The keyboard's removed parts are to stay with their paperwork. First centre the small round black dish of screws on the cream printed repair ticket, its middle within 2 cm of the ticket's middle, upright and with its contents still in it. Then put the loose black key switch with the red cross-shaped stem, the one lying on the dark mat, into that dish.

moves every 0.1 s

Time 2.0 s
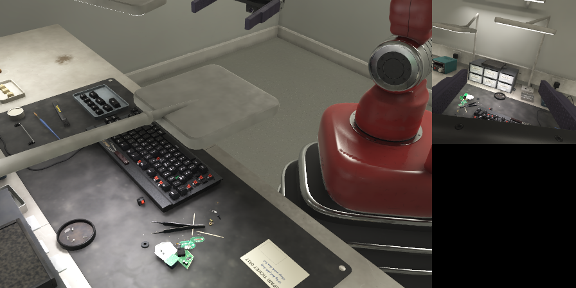C537 R502585478443507418418495556128

R500499500500500500464
R498502497500499499500
R495506493499498498500
R491513486499497496500
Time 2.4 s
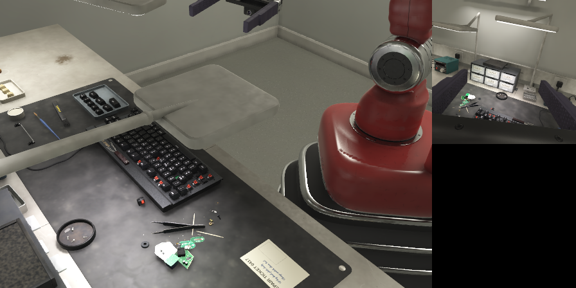C537 R500587476445508417416497555125

R486521479500496494500
R481527473501496493500
R478532470502496492500
R476534468503497491500
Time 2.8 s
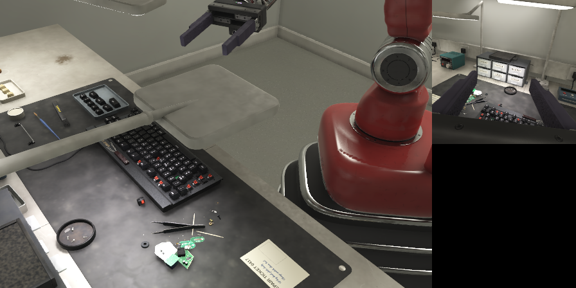C537 R492599465451514414413505550092

R475534467504498491500
R475534466506499492500
R474533466508499493500
R473532466508500493500
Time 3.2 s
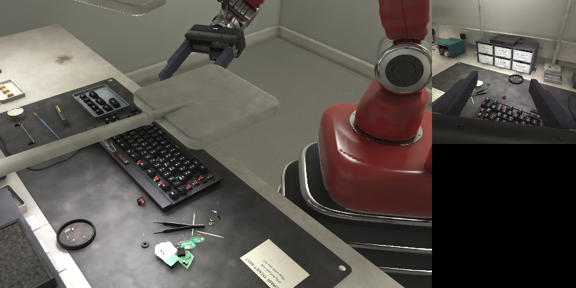C537 R481613451456527414413511548092

R472531467509501494500
R472531466509501495500
R472530466509501496500
R471529465509502496500
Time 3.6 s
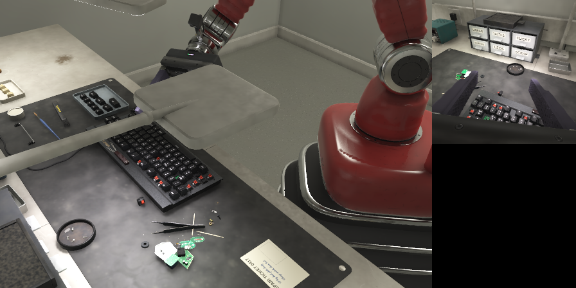C537 R470626436457540419414511550092

R471527465509503497500
R470525465509503498500
R470524465509502498500
R469523464508502499500
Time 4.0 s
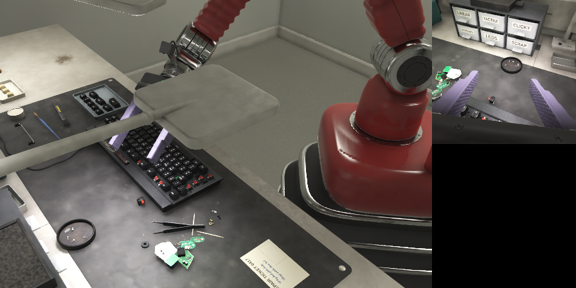C537 R457637421457551425416508554092

R469522463507502500500
R469521463506502501500
R468520463505502501500
R469517464504501502500
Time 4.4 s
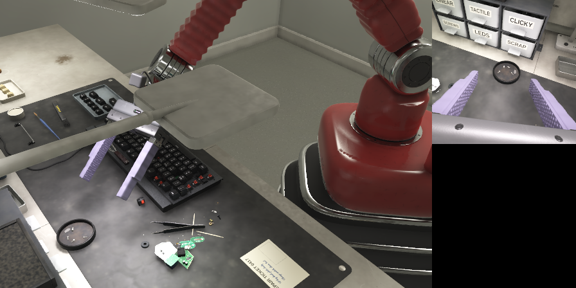C537 R445646406456557430417503556092

R472514467502500503500
R478510474
R484507481500499502500
R490502489
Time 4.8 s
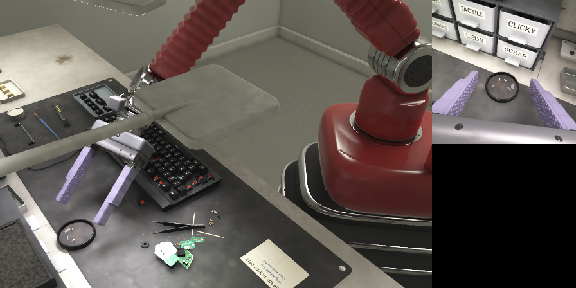C537 R436651395455556431416500555092

hold
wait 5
R500498500
hold
hold
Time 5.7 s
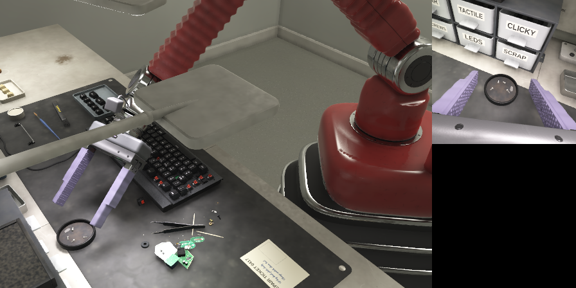C537 R436650395455556431416500555092

hold
R499503497
R498509494
R497516492
R496517492
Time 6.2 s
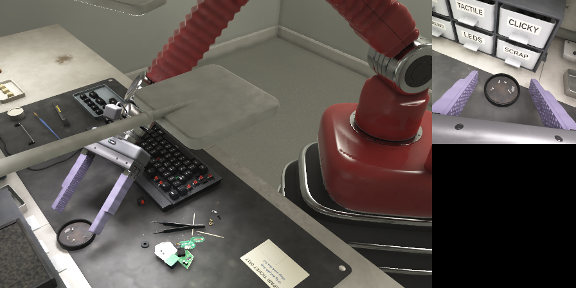C537 R435654393455556431416500555092

R497515494
R498510496
R499506498
hold
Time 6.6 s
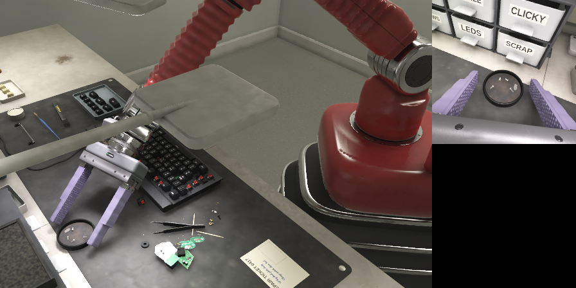C537 R434659391455556431416500555092

hold
R501498500500500500494
hold
hold
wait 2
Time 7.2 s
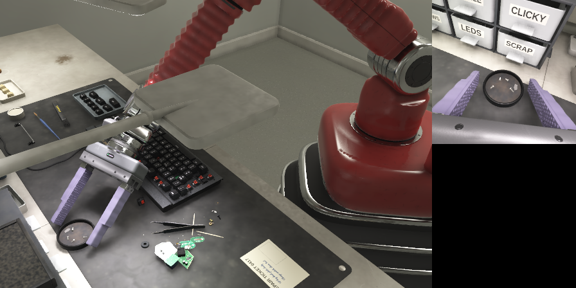C537 R434660391455556431416500555086

R500499500500500500494
hold
R500499500500500500494
hold
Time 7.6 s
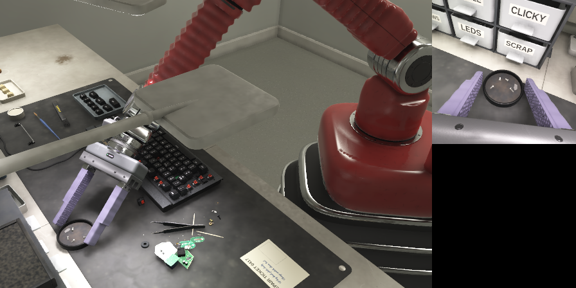C537 R434660391455556431416500555074

R500499500500500500494
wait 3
R501498500500500500494
hold
hold
R500499500
R500498500
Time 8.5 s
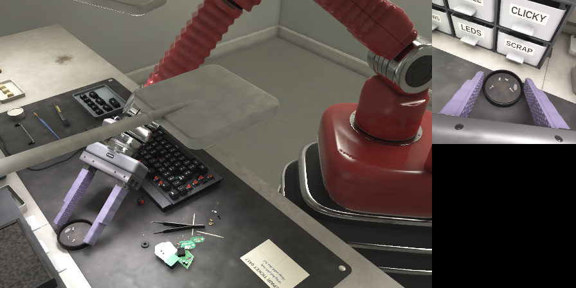C537 R434660391455556431416500555072

R501493500
R502486500
R505476499
R510469498500499500500
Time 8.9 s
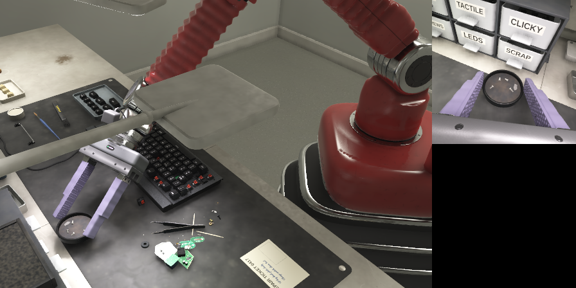C537 R435653391455556431416500555072

R524468496500496500500
R538471493500494500500
R550482491500492500500
R556492490500491500500
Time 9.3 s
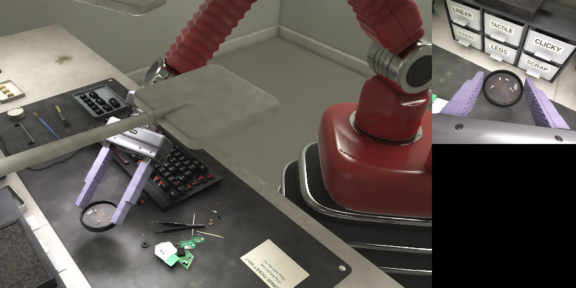C537 R448644388459556428413500549072

R558498489500490500500
R559499489500489500500
R559499490500488500500
R560499490500488499500
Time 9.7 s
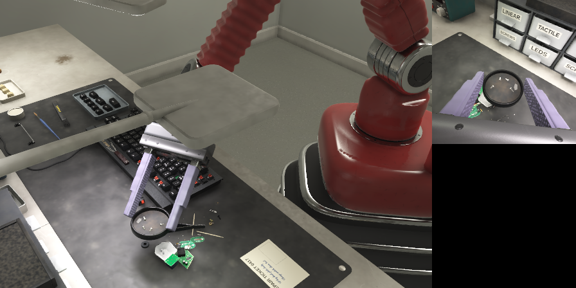C537 R475644384471556422406499534072

R560499489500488499500
R560500490500488499500
R559500490500488500500
R558501490500489500500
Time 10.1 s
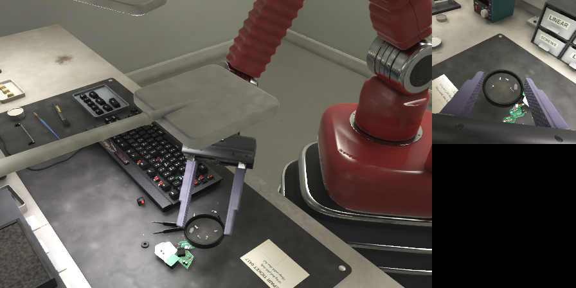C537 R500644379484556419402499518072

R558504490500490500500
R556507491500491499500
R549510492499492499500
R541512493499494500500
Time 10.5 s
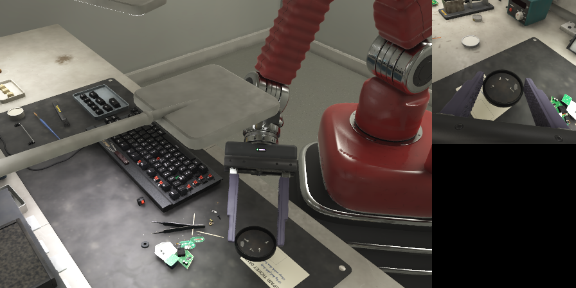C537 R521648376494556417400500507072

R529511496500497500500
R519508497
R509504499
hold
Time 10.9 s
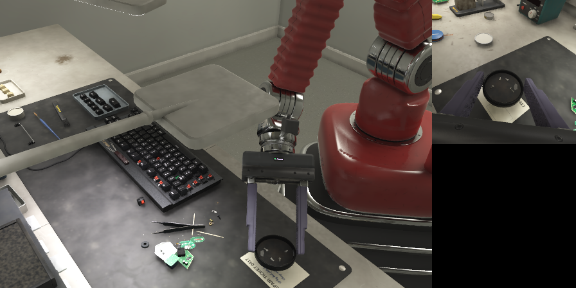C537 R528651375495556417400499506072

hold
hold
R501503500
R501508500
R501513500
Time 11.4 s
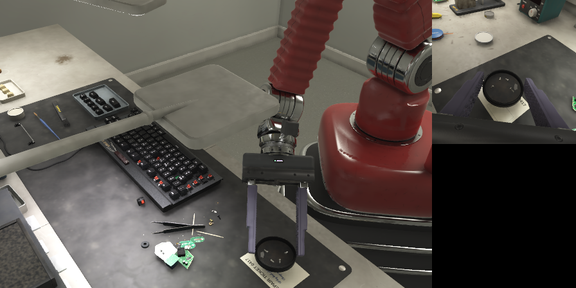C537 R528653375495556417400500506072

R501514500
R501512500
R501510500
R500506500
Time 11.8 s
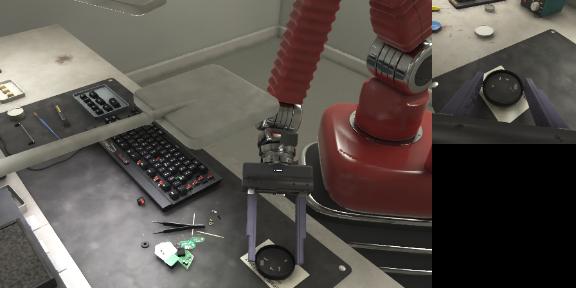C537 R529658375495556417400500505072

R500502500499500499516
hold
R500499500500500500500
hold
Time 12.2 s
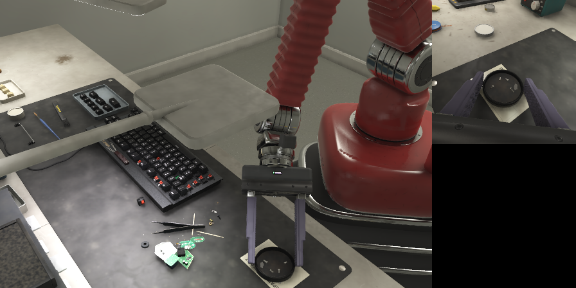C537 R529659375496555417400501505072

hold
hold
hold
hold
R500494500499500501500
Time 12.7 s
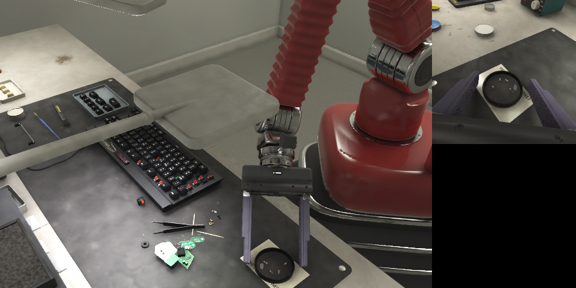C537 R529659375495556417400500505088

R499487501499500502500
R496479502499501502500
R493473504499502501460
R486471509500503498460
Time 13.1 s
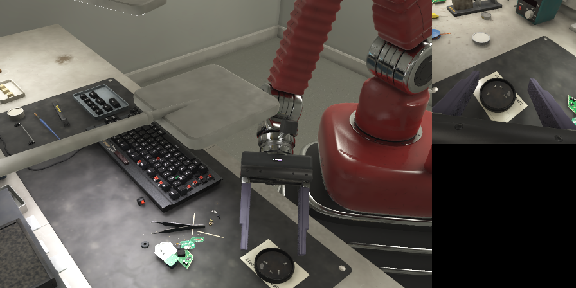C537 R526650376493554416400498507088

R478474515502504495460
R472482519505506492500
R470489521508507490500
R469496522511508490460
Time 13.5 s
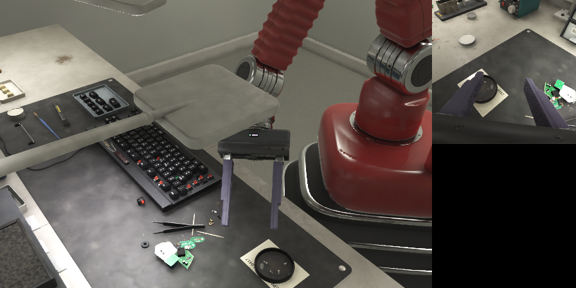C537 R517644383493560420401508515073

R469499522512508490461
R471500521512509492500
R471501521513511493500
R472501521513512495500
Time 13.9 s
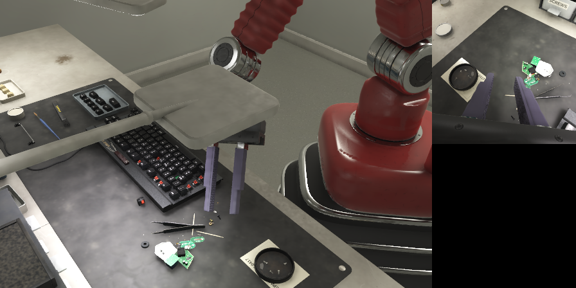C537 R504644392492573433406516529037

R471501521513512496500
R471500522513513497500
R470501522512514498500
R470501523511515499500
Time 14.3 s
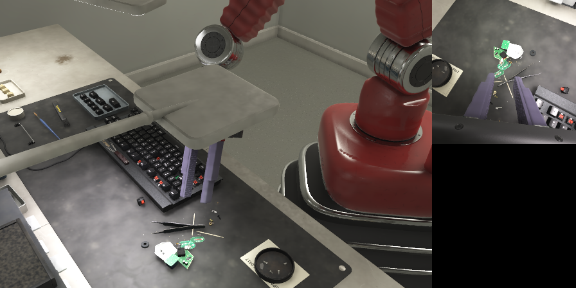C537 R492645401485584448414514548034

R468502523511516501500
R466501524510516502500
R465503525508516502500
R466504525507515503500
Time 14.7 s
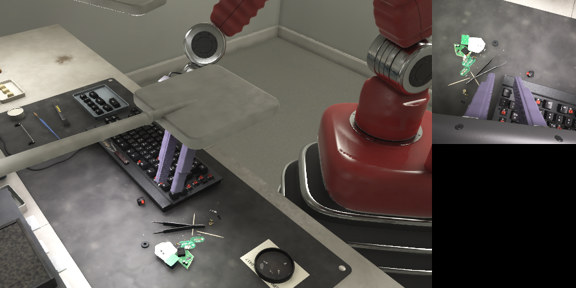C537 R476646412473590466428504570034

R469505522505513503500
R476504516503509502500
R484504511501506501500
R492501505
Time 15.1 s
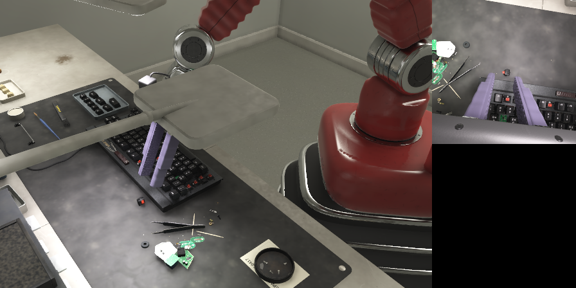C537 R467648418467590473437500578034

R498500502
hold
R501499500
hold
hold
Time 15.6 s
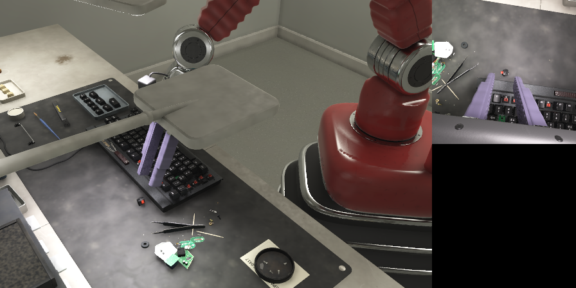C537 R467648418467590473437500578034

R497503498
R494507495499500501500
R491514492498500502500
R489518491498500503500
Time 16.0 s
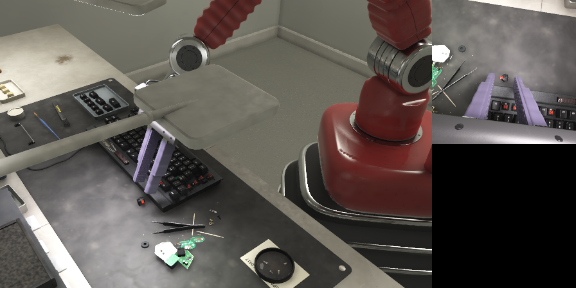C537 R464653416465589471437500578034

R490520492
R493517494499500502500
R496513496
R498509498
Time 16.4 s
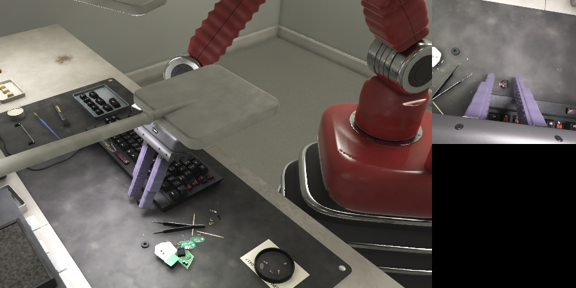C537 R461660414464588471437500578034

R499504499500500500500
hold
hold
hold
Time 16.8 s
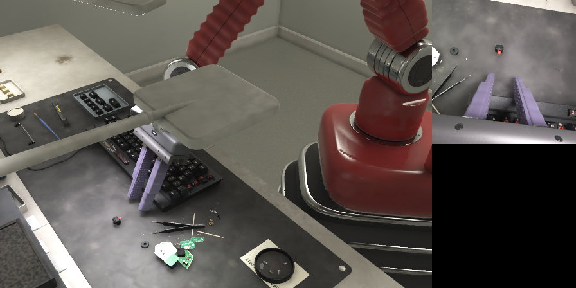C537 R461661414464588471437500578034

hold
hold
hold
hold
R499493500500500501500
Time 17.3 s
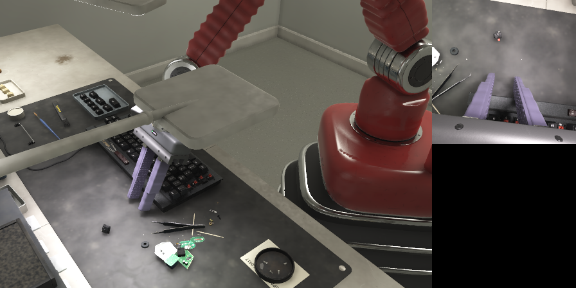C537 R461661414464588471437500578034

R499488499500499502500
R499484498498498502500
R499483497496496501500
R499484497494493500500
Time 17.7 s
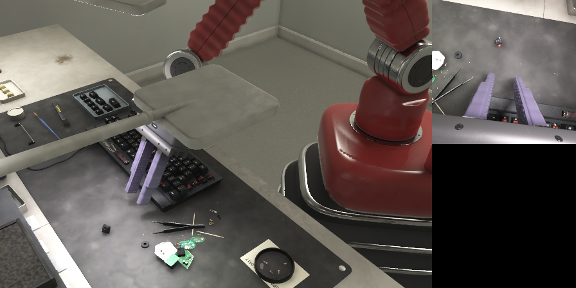C537 R461655413463587467435500576034

R500486496492491501500
R500488496490490502500
R499489495489489504500
R498490495488490506500
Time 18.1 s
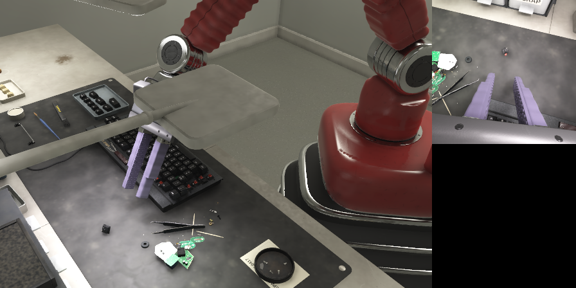C537 R460651411466581452425507566034

R498490494487491509500
R496490495488492511500
R494491494489494513500
R492495494491496513500
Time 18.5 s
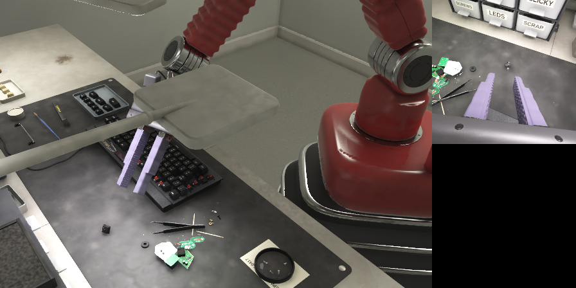C537 R459647409462566436417506555034

R491498495493497512500
R493499497496498508500
hold
hold
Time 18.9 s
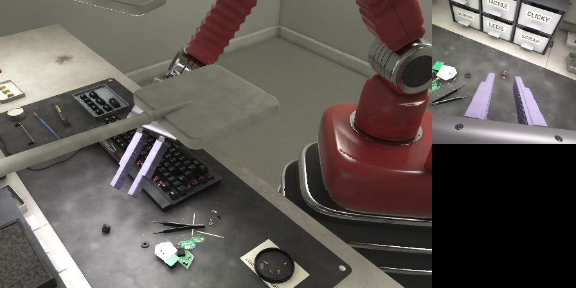C537 R456647408457557430415500553034

hold
R497502494
R492505487
R486510479
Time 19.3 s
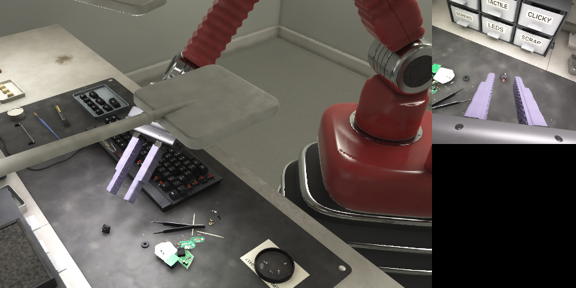C537 R454649404457557430415500553034

R483514474
R485518476
R489520482
R494517489
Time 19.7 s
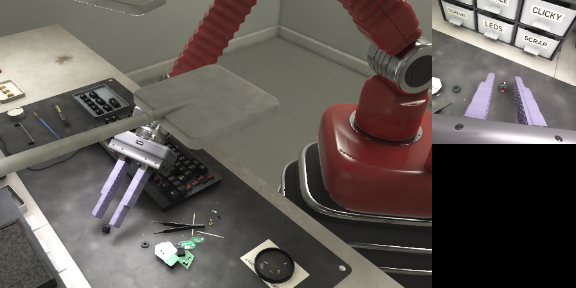C537 R448657395457558430415500553034

R497513494
R499506498
hold
hold
R500499500500501500497
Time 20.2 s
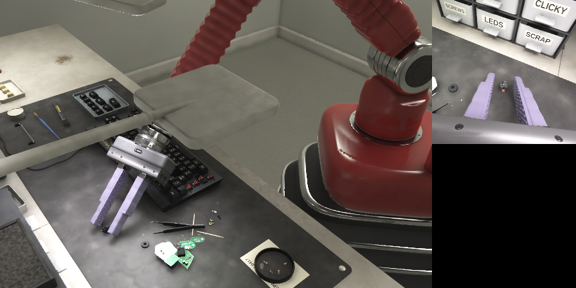C537 R448660394457557430415500553034

R500499500500501500496
hold
hold
R501498500500499500497
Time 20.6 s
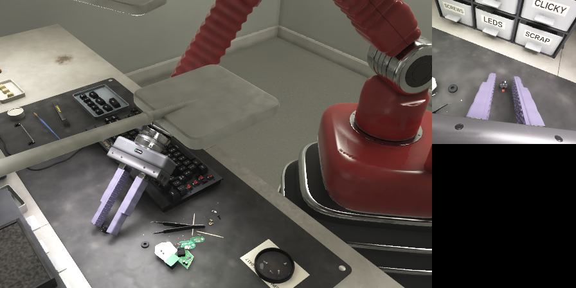C537 R448660394456557431415500553030

hold
R500499500499500500497
R500499500
R500499500500500500497
